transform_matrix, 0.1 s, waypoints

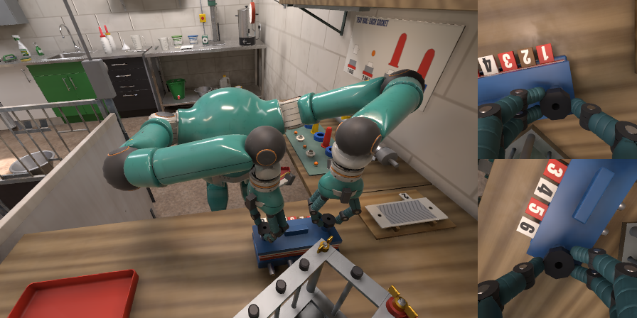R 486 35 107, -1 1 -100, 86 50 0, 27, tips 0 -22 145, 12 22 146, -12 21 146. L 489 198 106, 0 -1 -100, 25 97 -1, 27, tips 0 22 145, 12 -21 146, -12 -22 147. Base. Camera 797 -46 552, -80 8 -60, 13 99 -5
right matrix: -0.504 0.863 -0.009 0.486 0.863 0.504 0.014 0.035 0.017 0.000 -1.000 0.107; gripper: 0.027; thumb: 0.000 -0.022 0.145; index: 0.012 0.022 0.146; middle: -0.012 0.021 0.146
left matrix: -0.969 0.249 -0.005 0.489 0.249 0.968 -0.011 0.198 0.002 -0.012 -1.000 0.106; gripper: 0.027; thumb: 0.000 0.022 0.145; index: 0.012 -0.021 0.146; middle: -0.012 -0.022 0.147
base: 0.000 0.000 0.000

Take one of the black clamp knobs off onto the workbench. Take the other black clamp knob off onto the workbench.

right matrix: -0.653 0.757 -0.015 0.486 0.757 0.654 0.008 0.033 0.016 -0.006 -1.000 0.110; gripper: 0.013; thumb: 0.000 -0.013 0.142; index: 0.012 0.015 0.144; middle: -0.012 0.015 0.144
left matrix: -0.997 0.074 -0.007 0.488 0.074 0.997 -0.008 0.198 0.006 -0.009 -1.000 0.109; gripper: 0.013; thumb: 0.000 0.012 0.142; index: 0.012 -0.015 0.144; middle: -0.012 -0.014 0.144
base: -0.001 0.000 0.001
